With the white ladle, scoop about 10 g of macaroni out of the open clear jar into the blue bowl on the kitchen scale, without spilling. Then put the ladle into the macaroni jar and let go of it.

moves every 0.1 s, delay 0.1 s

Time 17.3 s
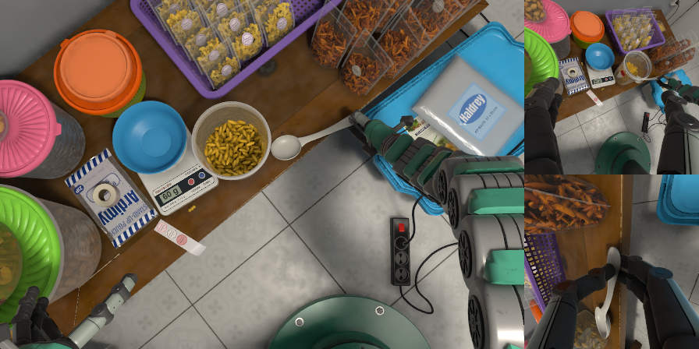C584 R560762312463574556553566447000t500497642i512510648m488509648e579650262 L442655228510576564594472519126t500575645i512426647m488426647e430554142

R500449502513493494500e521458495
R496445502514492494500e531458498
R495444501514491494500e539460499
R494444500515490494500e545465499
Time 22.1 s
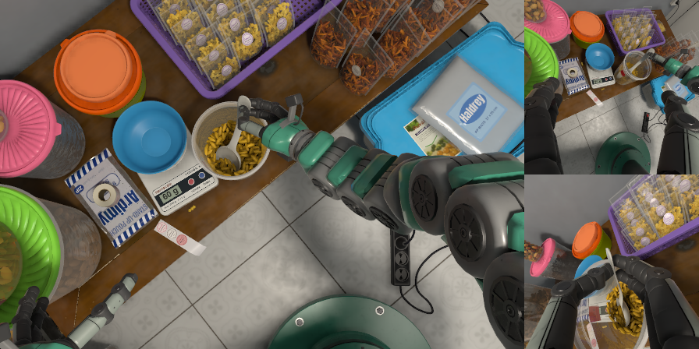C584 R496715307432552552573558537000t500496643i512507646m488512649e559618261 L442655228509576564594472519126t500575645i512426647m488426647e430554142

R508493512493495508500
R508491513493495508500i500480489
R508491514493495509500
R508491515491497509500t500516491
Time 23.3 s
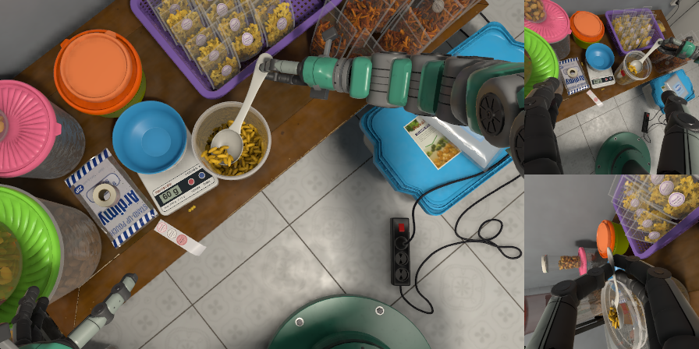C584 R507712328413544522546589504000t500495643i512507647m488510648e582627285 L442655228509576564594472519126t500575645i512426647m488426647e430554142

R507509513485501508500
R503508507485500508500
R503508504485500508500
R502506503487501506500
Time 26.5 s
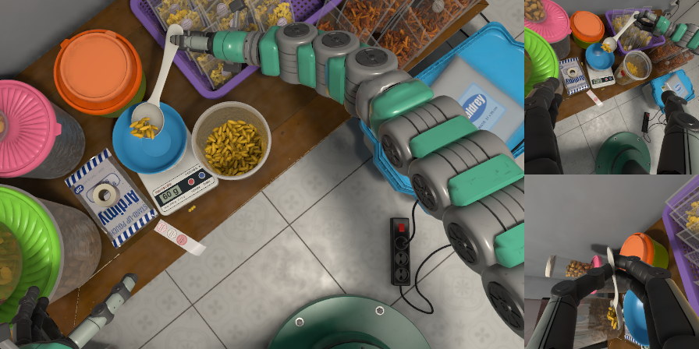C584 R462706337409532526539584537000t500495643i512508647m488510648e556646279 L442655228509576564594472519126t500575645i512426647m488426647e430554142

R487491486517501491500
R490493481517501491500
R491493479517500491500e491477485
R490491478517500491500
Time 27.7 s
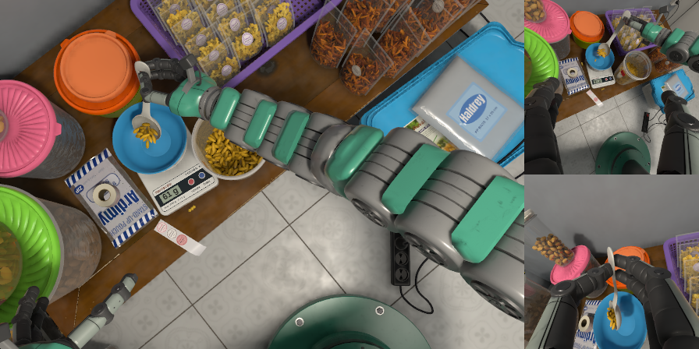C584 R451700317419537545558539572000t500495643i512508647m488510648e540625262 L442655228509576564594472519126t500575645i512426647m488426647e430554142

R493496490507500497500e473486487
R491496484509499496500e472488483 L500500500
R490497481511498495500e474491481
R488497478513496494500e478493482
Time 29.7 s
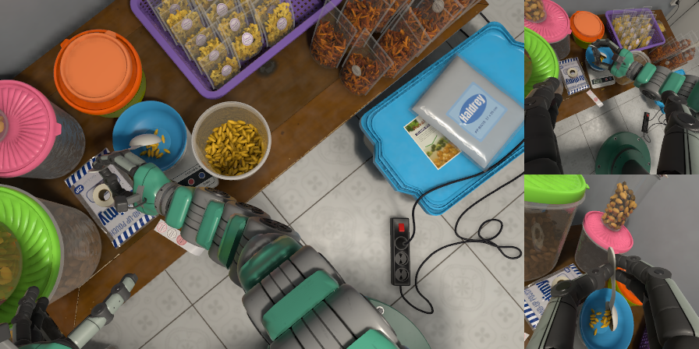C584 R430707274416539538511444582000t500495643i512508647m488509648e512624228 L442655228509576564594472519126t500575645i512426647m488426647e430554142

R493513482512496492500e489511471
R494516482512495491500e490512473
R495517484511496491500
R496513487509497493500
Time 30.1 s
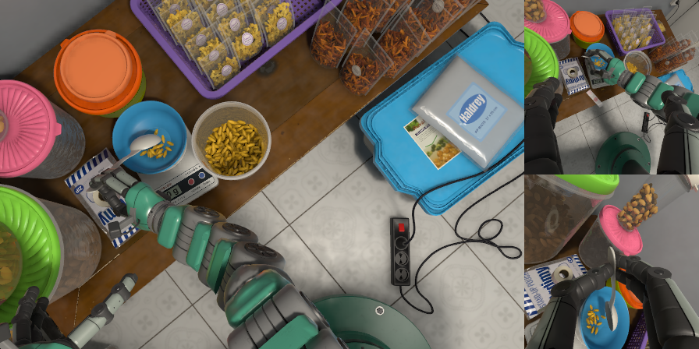C584 R427714267418543539498430571000t500495643i512508647m488509648e507630217 L442655228509576564594472519126t500575645i512426647m488426647e430554142

R497508491507498495500
R498504495
R499502498501499499500
hold
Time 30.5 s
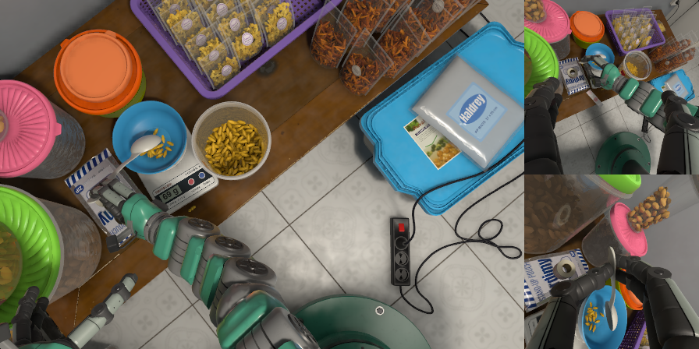C584 R426716264419544540493426567000t500495643i512508647m488509648e506631213 L442655228509576564594472519126t500575645i512426647m488426647e430554142

hold
R501495504498502503500
R503488509495504506500
R505481514491506509500
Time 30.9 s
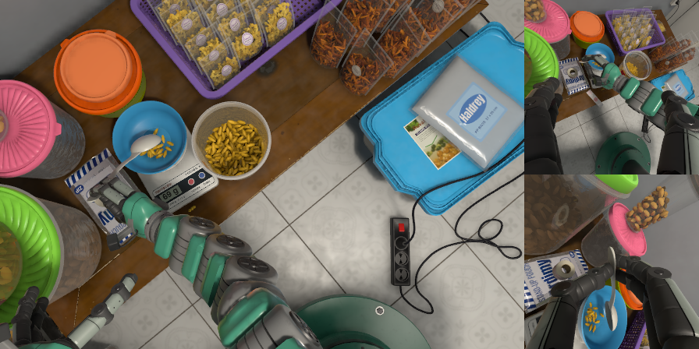C584 R427714266419542540497428569000t500495643i512508647m488509648e507630214 L442655228509576564594472519126t500575645i512426647m488426647e430554142

R506477518489507511500
R508476521488507512500
R510478521488507513500
R512479521488507513500
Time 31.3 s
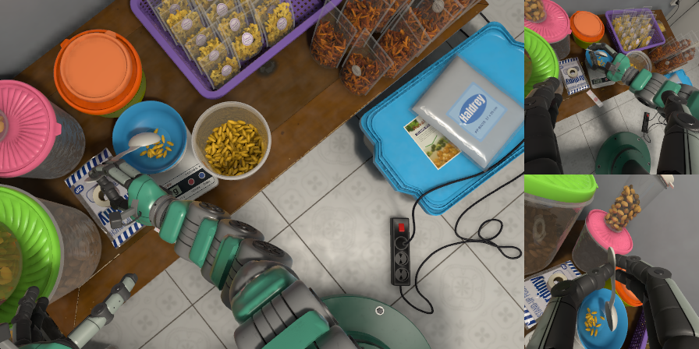C584 R431704274416535543517442580000t500495643i512508647m488509648e512625223 L442655228509576564594472519126t500575645i512426647m488426647e430554142

R512479522488507513500
R512480522488508513500
R513481522488508512500
R516480521488508511500
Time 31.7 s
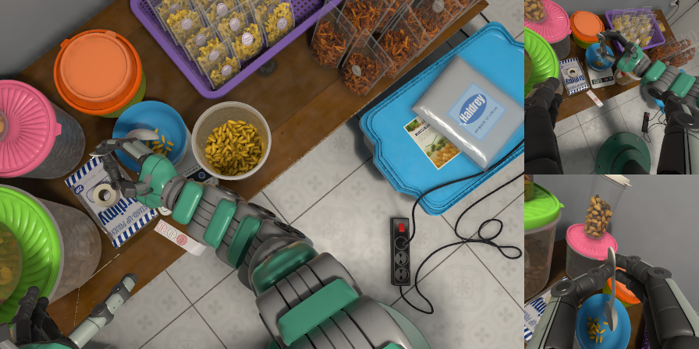C584 R437694285416526548538464585000t500495643i512508647m488509648e518621231 L442655228509576564594472519126t500575645i512426647m488426647e430554142

R518478521487509510500
R520474521487510508500
R521470522486510507500
R522470521485510506500
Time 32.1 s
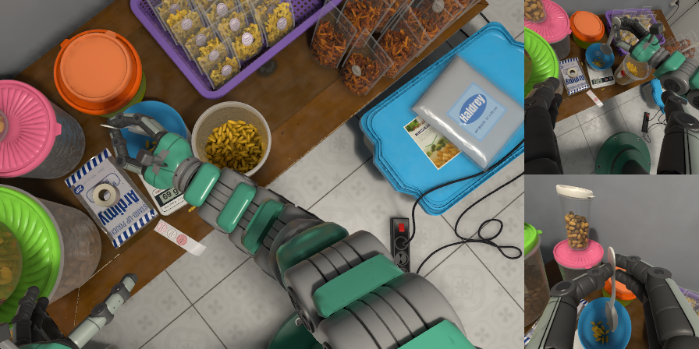C584 R446682294421527555553487584000t500495643i512508647m488509648e526611237 L442655228510576564594472519126t500575645i512426647m488426647e430554142

R524472521485510506500
R524473520486510506500
R527475521486510506500
R530479519486508506500
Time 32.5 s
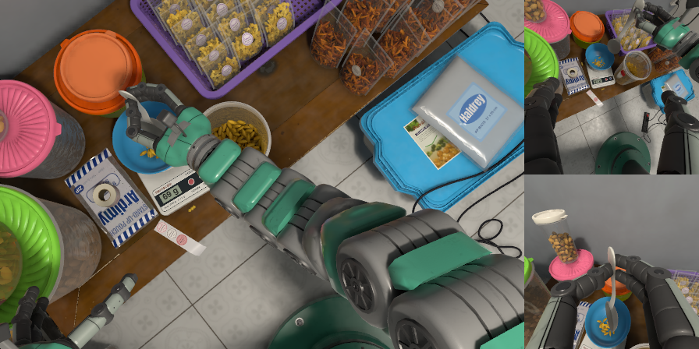C584 R455672301426531559564507577000t500495643i512508647m488509648e538598243 L442655228510576564594472519126t500575645i512426647m488426647e430554142

R538486517487506505500
R545493515488504505500
R552499514489502505500
R555501513489500505500
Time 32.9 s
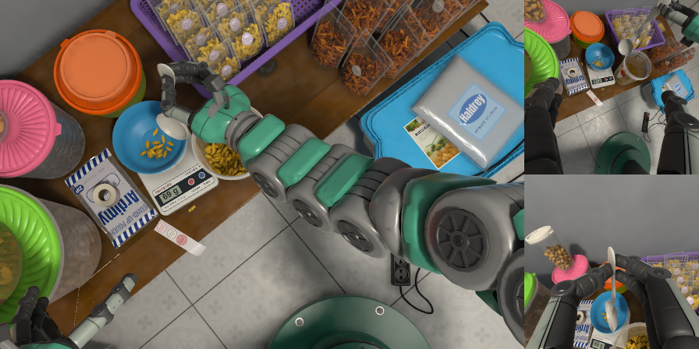C584 R474669308427536559568525569000t500495643i512508647m488509648e559593251 L442655228510576565594472519126t500575645i512426647m488426647e430554142

R556504513489499505500
R553508510490499504500
R548512509492499504500e544502521
R532525504496499502500e520511517
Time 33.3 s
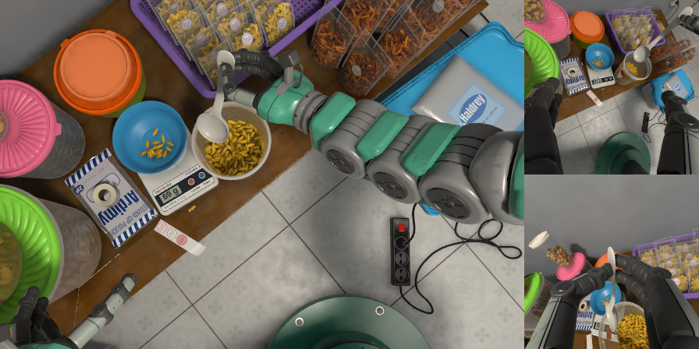C584 R496671312425538554566539565000t500495643i512508647m488509648e582593260 L442655228509576565594472519126t500575645i512426647m488426647e430554142

R515539497500499499500e499524510
R503545495503499498500
R500548496503500498500
R500546499503500499500
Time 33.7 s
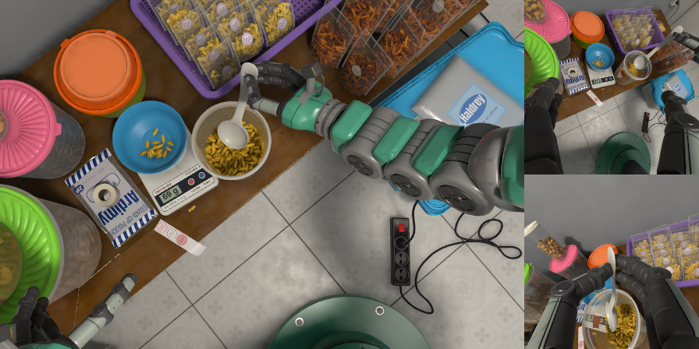C584 R500691311425538554565536566000t500495643i512508647m488509648e578605263 L442655228509576564594472519126t500575645i512426647m488426647e430554142

R501544501
R500537501
R499532497
R498524496501501499500
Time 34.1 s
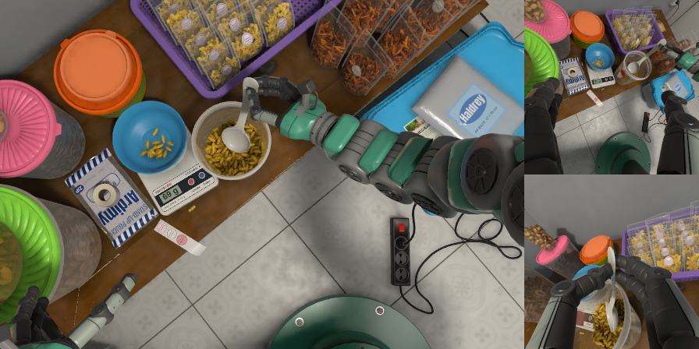C584 R500705311424538554565536567000t500495643i512508647m488509648e570619263 L442655228509576564594472519126t500575645i512426647m488426647e430554142

R498519496
R498512497
R499507498
R499504499
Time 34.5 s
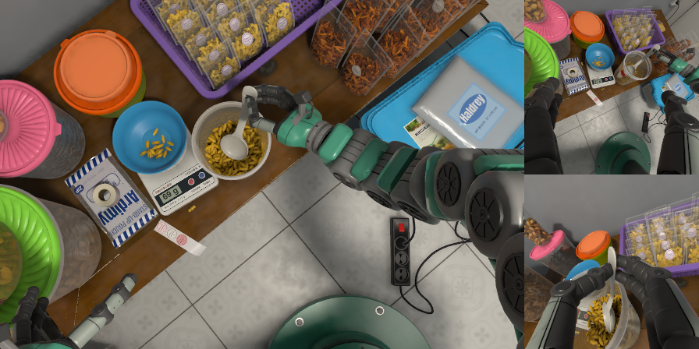C584 R499711309425537554566535567000t500495643i512509647m488509648e566624261 L442655228509576564594472519126t500575645i512426647m488426647e430554142

hold
hold
hold
R501501499t500513493i500482491m500482491
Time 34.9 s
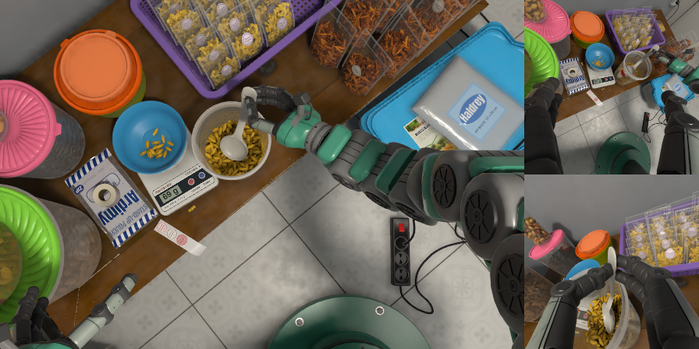C584 R499712309425538554566535567000t500495643i512509647m488509648e566625261 L442655228509576564594472519126t500575645i512426647m488426647e430554142

R502501499t500505498i500493497m500493497
Rt500499500i500501500m500501500
R502500499t500499500i500501500m500501500
R503499498t500498500i500501500m500502500
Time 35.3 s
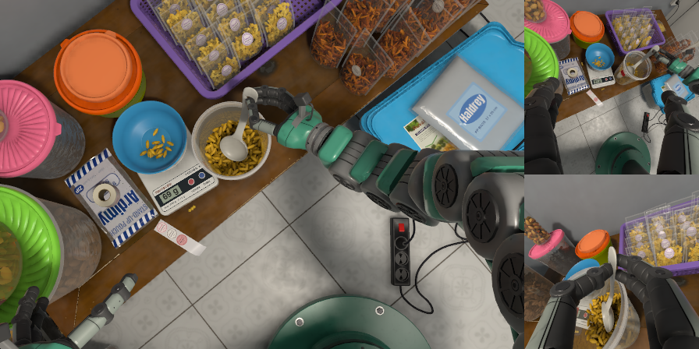C584 R500712309425538555566535567000t500494643i512511648m488511648e566625261 L442655228509576564594472519126t500575645i512426647m488426647e430554142

R505499497t500498500i500501499m500502499
R509498494t500494500i500505499m500505499
R513496491t500486501i500510499m500510499
R519492487t500481502i500514500m500514499
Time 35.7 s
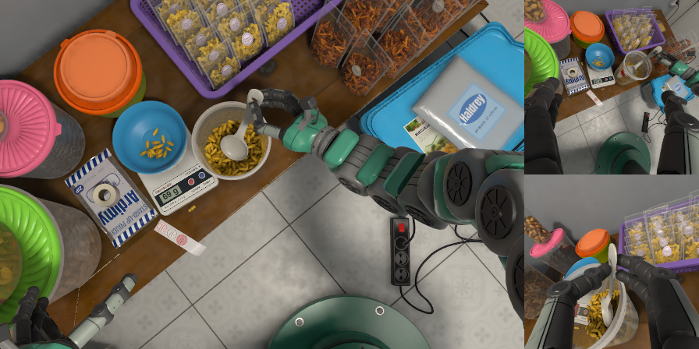C584 R503711306425538555566534567011t500487643i512515647m488515647e572624261 L442655228509576564594472519126t500575645i512426647m488426647e430554142

R523489482t500479502i500517500m500517499e539492504
R527484480t500480501i500518500m500518500e547489507
R530480479t500480501i500518500m500519500e553488506
R531475480t500481500i500519500m500519500
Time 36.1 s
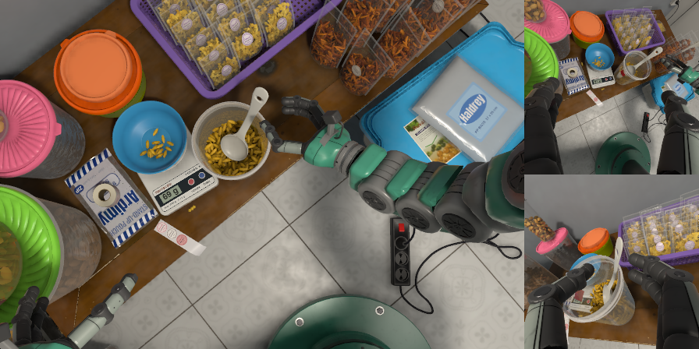C584 R514704298426538555567534566055t500463646i512535647m488535647e591620262 L442655228510576564594472519126t500575645i512426647m488426647e430554142

R530470479499499501500t500481500i500519500m500519500
R528469480t500481500i500519500m500519500e556486496
R525470483t500481499i500519499m500519499
R519478487t500481499i500519499m500519499
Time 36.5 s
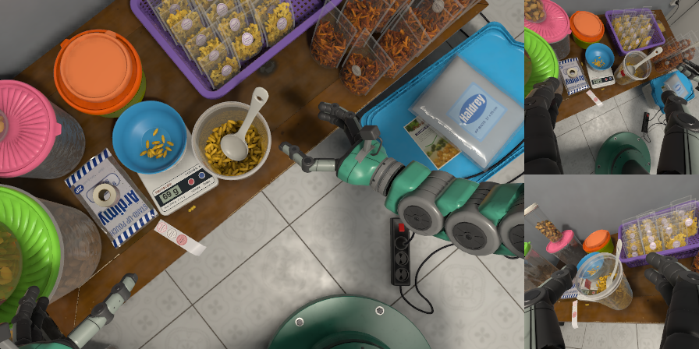C584 R526692289426538555567535566101t500440646i512558647m488558647e614614259 L442655228510576565594472519126t500575645i512426647m488426647e430554142

R513486492t500485499i500516499m500516499
R507494495t500491500
R503498499
hold
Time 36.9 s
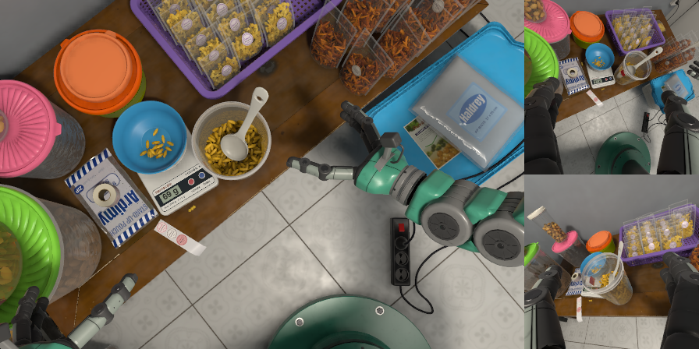C584 R529688287425538555566535566126t500425645i512574646m488574646e621613257 L442655228509576564594472519126t500575645i512426647m488426647e430554142

hold
hold
hold
hold
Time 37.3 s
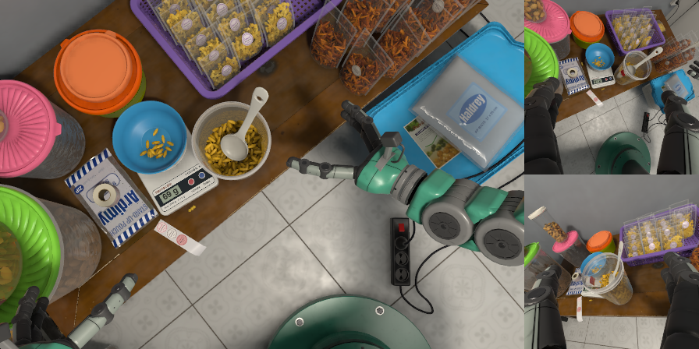C584 R529688287425538554566535566126t500425645i512574646m488574646e621612257 L442655228509576564594472519126t500575645i512426647m488426647e430554142

hold
hold
hold
hold
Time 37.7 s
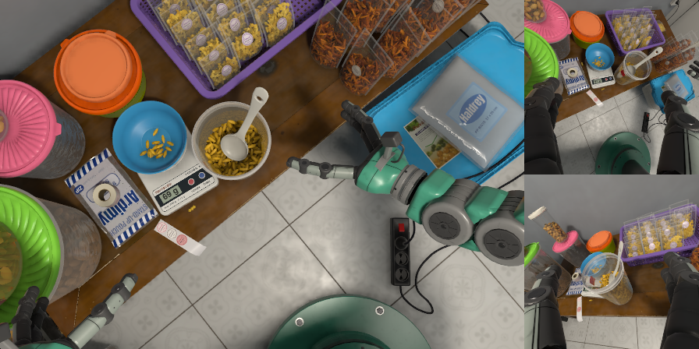C584 R529688287425538554566535566126t500425645i512574646m488574646e621612257 L442655228509576564594472519126t500575645i512426647m488426647e430554142

done
